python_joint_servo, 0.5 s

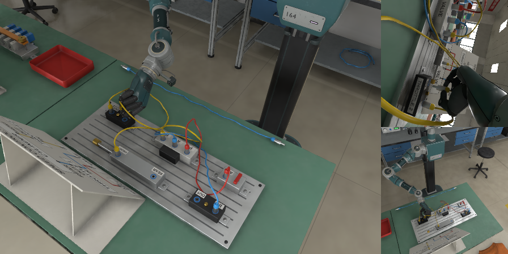R joints 57 68 -80 104 -3 -35 17, 633 -324 86, 68 -55 -49, 64 77 2, 3, tips 18 34 106, 19 57 108, 7 45 62, -10 43 56, -22 42 50. Torso joints 668. Base. Camera 1082 217 782, -56 -35 -75, -56 83 3
arm.servo_j([1.001, 1.180, -1.400, 1.820, -0.045, -0.614, 0.302])
arm.gripper.move(0.003)
arm.move_thumb(0.018, 0.034, 0.106)
arm.move_index(0.019, 0.057, 0.108)
arm.move_middle(0.007, 0.045, 0.062)
arm.move_ring(-0.010, 0.043, 0.056)
arm.move_little(-0.022, 0.042, 0.050)
torso.move(0.668)
base.move(0.000, 0.000, 0.000)

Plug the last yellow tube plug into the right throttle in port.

arm.servo_j([1.002, 1.183, -1.400, 1.826, -0.043, -0.616, 0.302])
arm.gripper.move(0.000)
arm.move_thumb(0.018, 0.040, 0.104)
arm.move_index(0.020, 0.052, 0.105)
arm.move_ring(-0.010, 0.043, 0.055)
arm.move_little(-0.021, 0.041, 0.051)
